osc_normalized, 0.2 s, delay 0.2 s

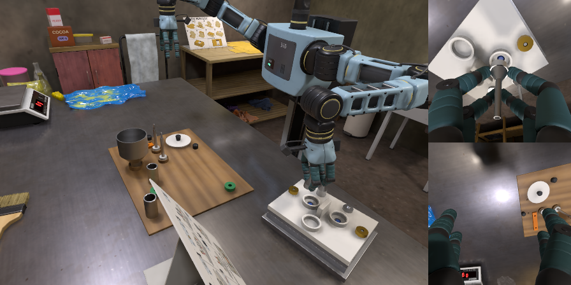R 525 -169 334, 0 0 -100, 0 100 0, 112, tips 19 -66 131, 19 66 131, -19 66 131, -19 -66 131. L 285 519 146, -18 8 -98, -33 -95 -2, 19, tips 18 17 130, 19 -18 131, -19 -6 130, -19 5 130. Base. Camera 727 911 578, -30 -79 -53, -94 34 4

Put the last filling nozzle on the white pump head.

[0.000, 0.000, 0.000, 0.000, 0.000, 0.000, -1.00, 0.000, 0.000, 0.000, 0.000, 0.000, 0.000, 0.000, 0.000, 0.000, 0.000, 0.000, 0.000, -0.214, 0.086, -0.062, 0.007, 0.002, 0.219, 0.93, 0.000, 0.000, 0.000, 0.000, 0.000, 0.000, 0.000, 0.000, 0.000, 0.000, 0.000, 0.000, 0.000, 0.000, 0.000]
